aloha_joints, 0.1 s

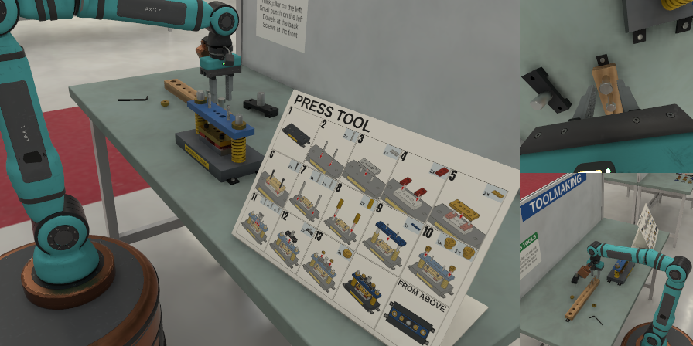R joints 30 -9 111 0 78 -97, 491 -248 945, 0 -1 -100, -92 39 0, 38. Base. Camera -568 -1053 1418, 74 47 -48, 54 -84 3
[0.520, -0.165, 1.934, -0.006, 1.366, -1.684, 0.35, 0.000, 0.000, 0.000]

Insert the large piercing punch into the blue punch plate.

[0.522, -0.164, 1.934, -0.006, 1.367, -1.678, 0.10, 0.000, 0.000, 0.000]
